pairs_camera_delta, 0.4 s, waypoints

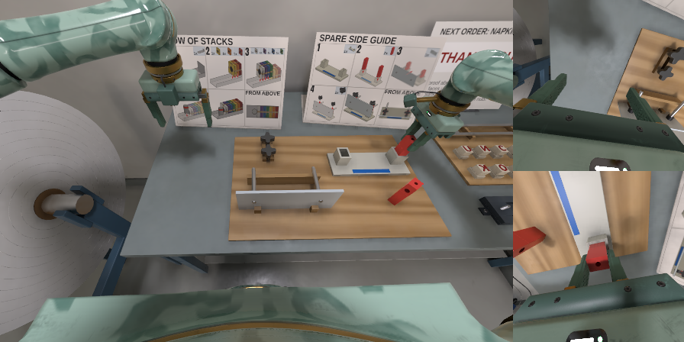R 462 -86 568, -1 56 83, -2 -83 56, 32. L -182 -129 485, -1 57 82, 100 -2 2, 110. Base. Camera 1385, 0 -57 -82

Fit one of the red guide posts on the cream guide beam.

R: position x=+0 y=+0 z=+0 rotation rx=-0.2 ry=+0.0 rz=-0.1 grip=+24 | L: position x=+0 y=+0 z=+0 | base forward=+0 left=+0 turn_left=+0.0
